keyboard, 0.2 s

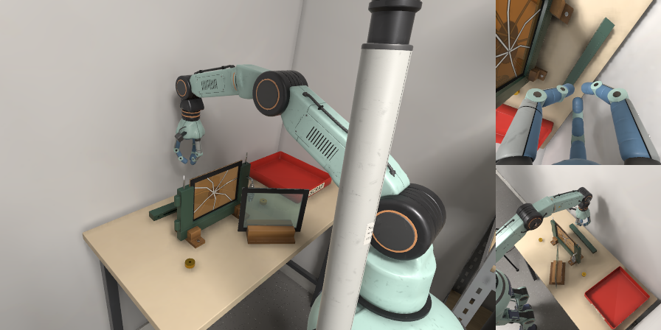R -148 496 945, 0 100 -1, -73 1 69, 16, tips 0 -16 146, 15 6 146, -14 7 146. Base. Camera 1450, 5 46 88, 99 -11 0

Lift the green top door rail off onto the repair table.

> a1 f21 w1 z3 middle 1 1 0
